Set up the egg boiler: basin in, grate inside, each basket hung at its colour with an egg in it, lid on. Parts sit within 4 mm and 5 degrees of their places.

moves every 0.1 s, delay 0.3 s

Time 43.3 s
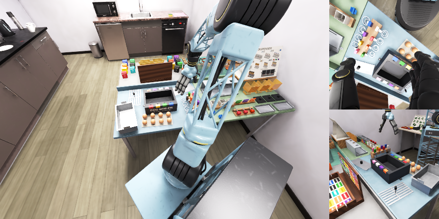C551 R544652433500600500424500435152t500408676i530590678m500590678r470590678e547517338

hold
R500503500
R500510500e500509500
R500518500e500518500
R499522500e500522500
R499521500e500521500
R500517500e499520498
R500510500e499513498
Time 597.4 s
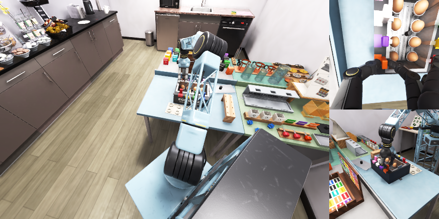C551 R545670488511598487477489403014t500481676i530625657m500518679r470621660e550564389

Ri500495505m500494497r500499501
Rt500505498i500494505m500493497r500498501
Ri500495504m500493498r500498501
hold
Ri500501499r500494504
Rt500508498m500488496
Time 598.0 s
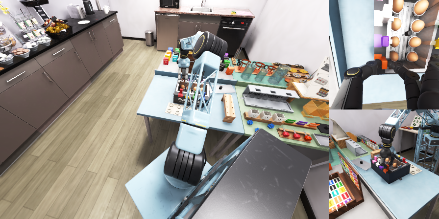C551 R545670488511598487477489403012t500482676i530616664m500517678r470618663e550564389

Rt500512495i500501499m500481492r500493505
Rt500516494i500499501m500476490r500492505
Ri500497502r500492505
Ri500497502r500492505
Rr500492505
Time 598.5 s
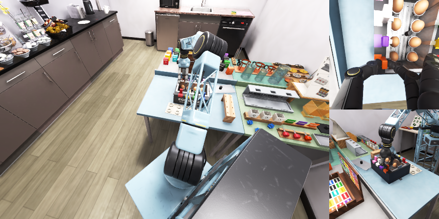C551 R545670488511598487477490403010t500483676i530613667m500516678r470611667e550564389

Ri500497502r500492504
Ri500496502r500493503
hold
R499498499i500497502r500497501
R499494499i500495503r500498501
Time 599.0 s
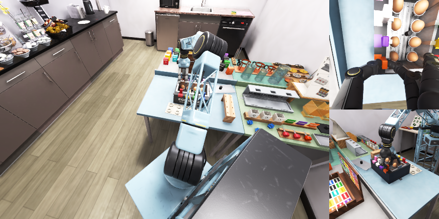C551 R545670488511598487477490403009t500483676i530609670m500516678r470599674e550564389

R500490499
R500489499i500498501
R500489500i500499500
R500489500
R499488498i500498501m500476489
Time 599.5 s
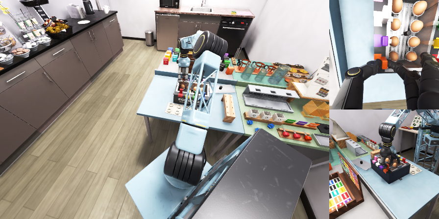C551 R545667488511598487476490403009t500483676i530602674m500516678r470595676e549562388

R499487497i500496502
R499490497
R500495498
hold
hold
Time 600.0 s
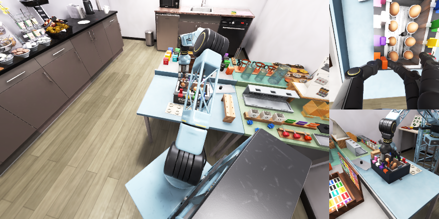C551 R544661487511599487477490403009t500483676i530598675m500516678r470594676e549559387

hold
hold
Re505502500
Re512505500
Re516508500
Re516509500
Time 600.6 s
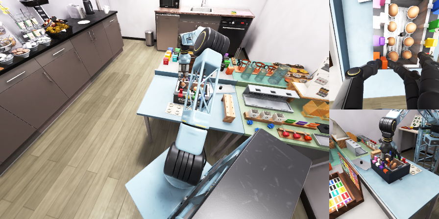C551 R544661487511598487477490403009t500483676i530598675m500516678r470594676e550559386

Re516509500
Re516510500
Re516511501
Re515511501
Re515512501
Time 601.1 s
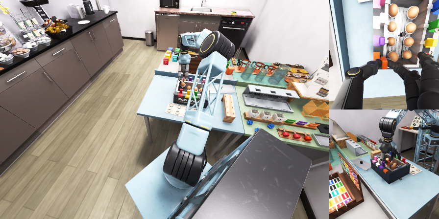C551 R544661487511598487477490403009t500483676i530598675m500516678r470594676e558564386

R501500500499500501500
R502500501497500503500e506513504
R503500503495501504500
R505500505494501506500
R505499507492500507500
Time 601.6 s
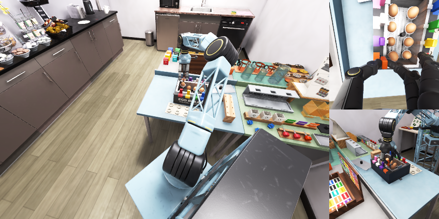C551 R545661488509598484477486404009t500483676i530598675m500516678r470594676e565570388

R506499507491500508500
R506501507491500509500
R506500506492500508500
R505499505493500506500
R503500503495499504500
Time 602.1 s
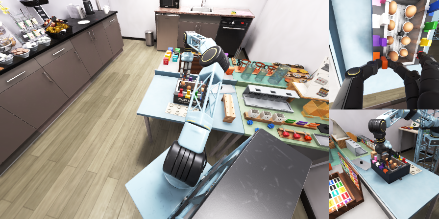C551 R547660490496596471479471407009t500483676i530598676m500516678r470594676e561585396

R502500501497499502500
hold
R499499500501500499500
R498499498503500497500
R497498495505501495500
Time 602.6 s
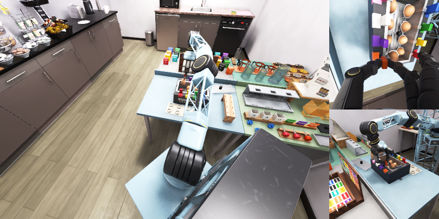C551 R549660492490593464482462409009t500483676i530597676m500516678r470594676e555596402

R494498493508501493500
R493498493509500491500
R493498493509500491500
R494499494508500493500
R496499495506499495500
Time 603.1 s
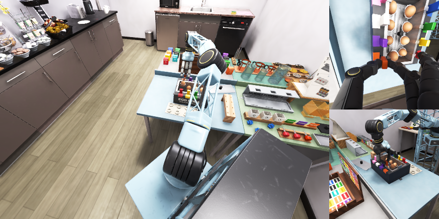C551 R546660490501597475478476405009t500483676i530597676m500516678r470594676e562581394

R498498496504499497500
hold
hold
R499500500
Re503503501
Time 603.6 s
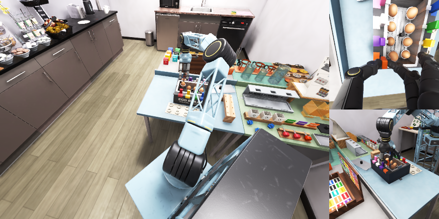C551 R545660488508598483477486404009t500483676i530597676m500516678r470594676e564571388

hold
hold
hold
hold
hold
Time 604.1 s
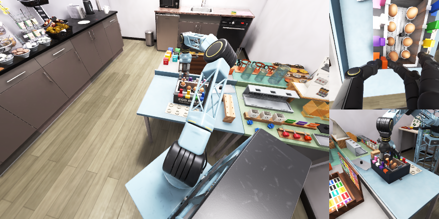C551 R545660488508598483477485404009t500483676i530597676m500516678r470594676e565572388

R502499500498501502500
R505498499496501504500
R508499499493501507500
R510498499491500508500
R512499499489500510500
R513499498488500511500
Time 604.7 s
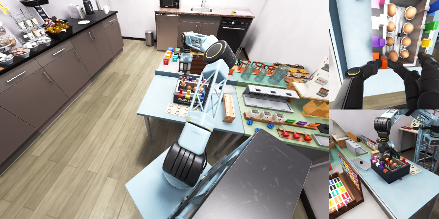C551 R547659487501597476478477405009t500483676i530597676m500516678r470594676e565576390

R512499498489500510500
R510499498490500508500
R507499498492499506500
R505500498495499504500
R503499499497500502500
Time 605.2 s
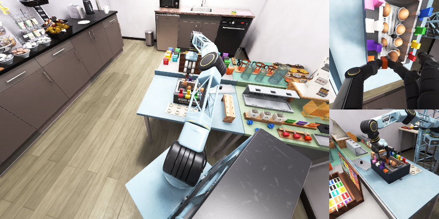C551 R553659486484589458484456412009t500483676i530597676m500516678r470594676e561594399

R501499499
hold
hold
R498499500502500498500
R495500501505500496500
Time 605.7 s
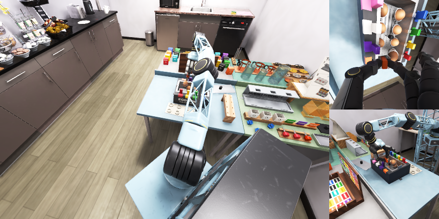C551 R554659486482587455485452414009t500483676i530597676m500516678r470594676e558600402

R492499500507500493500
R490500501509501491500
R487501502511501490500
R487501501512500489500
R487500501512499490500e506467482
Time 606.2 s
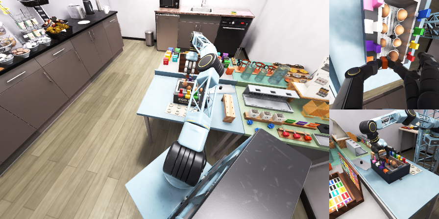C551 R551659487492593465480464409009t500483676i530597676m500516678r470594676e563588397

R489500501510499492500
R493500501508500494500
R494500501505500496500
R496499500503500498500
hold
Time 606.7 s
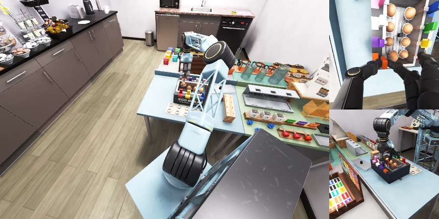C551 R545660488507598482477484404009t500483676i530597676m500516678r470594676e564573389

hold
hold
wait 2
R500491500
R500482500
R501473498
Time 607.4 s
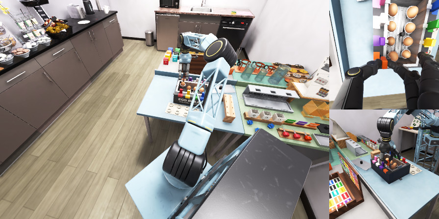C551 R545660488508598484476487404009t500483676i530597676m500516678r470594676e564571388

R503467496499501500500
R511461489499505500500
R519458481500509500500
R531461470500515500500e519471469
R539467463500520500500e524470463
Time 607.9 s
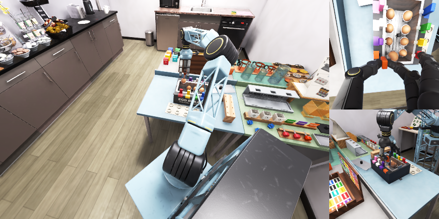C551 R546648487508598484475486404009t500483676i530597676m500516678r470594676e563564384

R545478457500525500500e526470458
R548488453499529500500e526472456
R550496451499531500500e524474456
R551500452499531500500
R550500451499530500500
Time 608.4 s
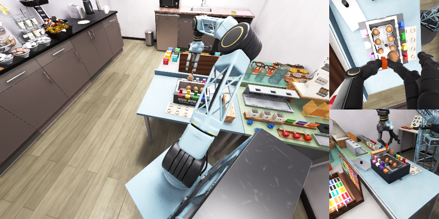C551 R565631468503598483443488419009t500483676i530597676m500516678r470594676e576547364

R550499452499530500500
R550499452499530500500
R550501451499530500500e510484460
R548507452499529500500e510488463
R547515454499527500500e507491470
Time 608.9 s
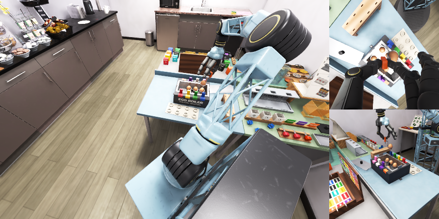C551 R592631442493598483408488463009t500483676i530597676m500516678r470594676e583535340

R541528460499523500500e501493482
R535538466500518500500e499496493
R528545472500513500500e496500505
R523547478499510499500e494502514
R514543487499506499500e496505518
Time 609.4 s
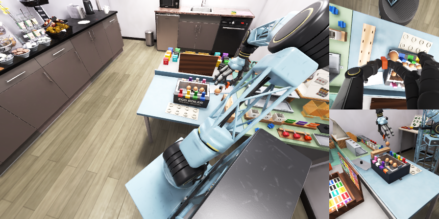C551 R618643417485598488402487515009t500483676i530597676m500516678r470594676e586530327

R506538495500502499500e502508515
R502529499
R501520500
R501510500
hold
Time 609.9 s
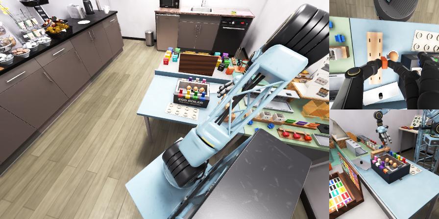C551 R624663411485598489404488525009t500483676i530597676m500516678r470594676e586534334

hold
hold
hold
R501502499
R502505499
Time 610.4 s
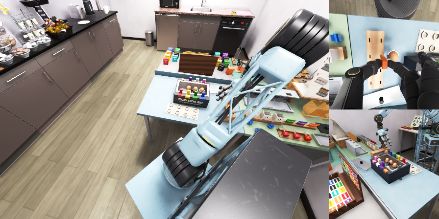C551 R625667411485598489404488524009t500483676i530597676m500516678r470594676e587535335

R502506499500500501500
R501505499
hold
hold
hold
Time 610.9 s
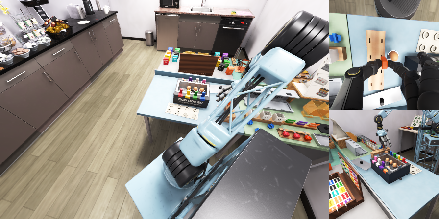C551 R626670410484598489404487524009t500483676i530597676m500516678r470594676e588536335

hold
R500501500
R500503500
R500504500
R500504500
R500504500
R500504500
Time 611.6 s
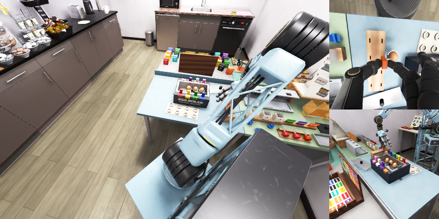C551 R626671410484598489404487524009t500483676i530597676m500516678r470594676e589536336

R500504500
R500504500
R500504500
R500504499
R500504499
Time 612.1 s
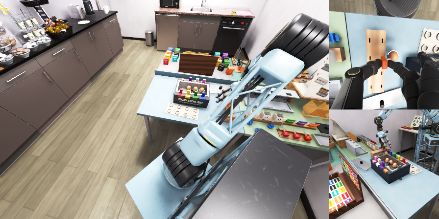C551 R626673410484598489404487524009t500483676i530597676m500516678r470594676e590538336

R500504500
R500503500
R500502500
R499501500
R499502500
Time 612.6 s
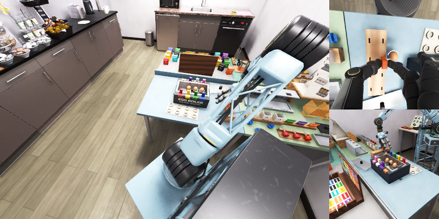C551 R626676410484598489404487524009t500483676i530597676m500516678r470594676e590539337

hold
R500499500
hold
hold
hold
